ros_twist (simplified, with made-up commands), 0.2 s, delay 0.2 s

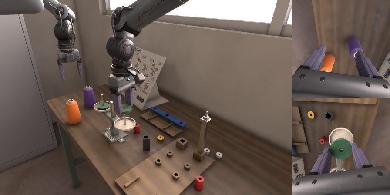R 289 -71 186, 0 0 -100, -96 -29 0, 51. L 243 360 184, -1 0 -100, 99 -13 0, 76. Base. Camera -9 -592 528, 54 70 -46, 80 -61 1

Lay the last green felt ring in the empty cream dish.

right_twist: {linear: {x: 0.001, y: 0.000, z: -0.042}, angular: {x: 0.00, y: 0.00, z: 0.00}}
right_gripper: {position: 0.041}
left_twist: {linear: {x: 0.000, y: 0.000, z: 0.000}, angular: {x: 0.00, y: 0.00, z: 0.00}}
left_gripper: {position: 0.076}
cmd_vel: {linear: {x: 0.000, y: 0.000}, angular: {z: 0.00}}
